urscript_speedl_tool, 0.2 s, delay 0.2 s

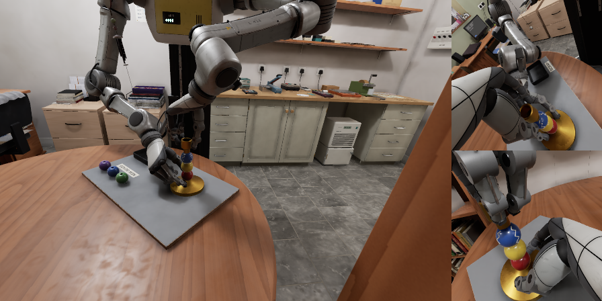R -103 349 527, 75 66 -4, -8 3 -100, 27, tips 14 20 134, 17 80 136, 7 47 78, -11 44 70. L -94 229 527, 0 100 -1, 84 -1 -54, 36, tips 14 -25 134, 26 -77 135, 7 -77 136, -11 -43 71. Base. Camera 392, 3 43 90, 100 -6 0

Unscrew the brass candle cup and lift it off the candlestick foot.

speedl(in_tool([0.000, 0.000, 0.000, 0.00, 0.00, 0.00]), a=5) # right
rq_move(193) # right
set_thumb([0.000, 0.000, 0.000]) # right
set_index([0.000, 0.000, 0.000]) # right
set_middle([0.000, 0.000, 0.000]) # right
set_ring([0.000, 0.000, 0.000]) # right
speedl(in_tool([-0.004, -0.003, -0.001, -0.01, 0.01, 1.97]), a=5) # left
rq_move(167) # left
set_thumb([0.000, 0.000, 0.000]) # left
set_index([0.000, 0.000, 0.000]) # left
set_middle([0.000, 0.000, 0.000]) # left
set_ring([0.000, 0.000, 0.000]) # left
set_base([0.000, 0.000, 0.00])
